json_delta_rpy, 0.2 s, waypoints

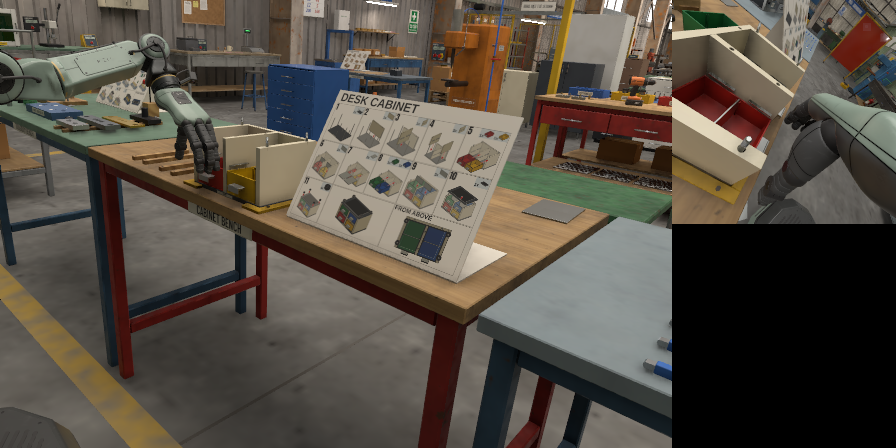R 560 206 943, 3 1 -100, 58 -82 1, 115, tips 20 -13 147, 27 125 149, 6 126 150, -16 126 146. Base. Camera 608 -1018 1233, 23 91 -34, 97 -22 6

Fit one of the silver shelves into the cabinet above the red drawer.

{"arm": {"position": {"x": -31.6, "y": -23.7, "z": -0.1}, "rotation": {"roll": 0.2, "pitch": -0.1, "yaw": -0.3}, "thumb": {"thumb_x": 0.1, "thumb_y": -0.8, "thumb_z": -0.1}, "index": {"index_x": 0.0, "index_y": 0.4, "index_z": 0.0}, "ring": {"ring_x": 0.1, "ring_y": -0.3, "ring_z": -0.1}}}
